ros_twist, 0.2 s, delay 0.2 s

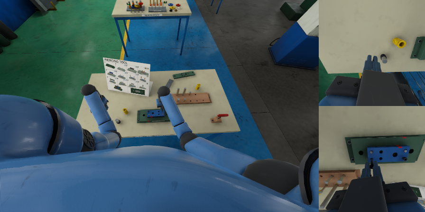R 477 46 116, 0 0 -100, -36 93 0, 11. L 395 479 145, 0 0 -100, -2 -100 0, 5. Base. Camera 94 11 875, 46 8 -88, 16 -99 0

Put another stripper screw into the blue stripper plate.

right_twist: {linear: {x: 0.002, y: 0.001, z: -0.003}, angular: {x: 0.00, y: 0.00, z: 0.00}}
right_gripper: {position: 0.006}
left_twist: {linear: {x: 0.000, y: 0.000, z: 0.000}, angular: {x: 0.00, y: 0.00, z: 0.00}}
left_gripper: {position: 0.008}
cmd_vel: {linear: {x: 0.000, y: 0.000}, angular: {z: 0.00}}
